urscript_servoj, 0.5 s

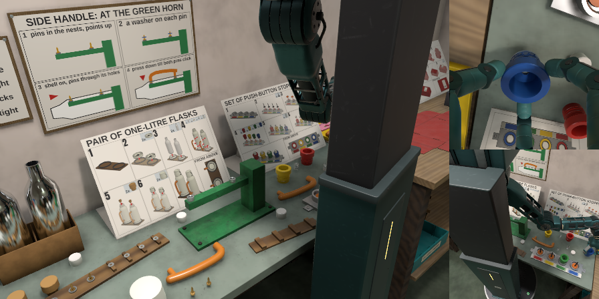R joints 79 35 62 -24 -64 -141, 148 -544 822, 0 0 -100, 39 92 0, 50, tips 0 -32 153, 30 17 152, -29 17 153. Torso joints 684. Base. Camera -327 627 1391, 63 -64 -44, -73 -68 -5
servoj([1.3732, 0.6054, 1.0810, -0.4190, -1.1135, -2.4631])
rq_move(169)
set_thumb([0.000, -0.032, 0.153])
set_index([0.030, 0.017, 0.152])
set_middle([-0.029, 0.017, 0.153])
set_torso([0.684])
set_base([0.000, 0.000, 0.0000])

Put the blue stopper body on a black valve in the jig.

servoj([1.4995, 0.4429, 1.5949, -0.3460, -1.4264, -2.6414])
rq_move(196)
set_thumb([0.000, -0.025, 0.151])
set_index([0.021, 0.013, 0.150])
set_middle([-0.021, 0.013, 0.151])
set_base([0.000, 0.000, -0.0001])
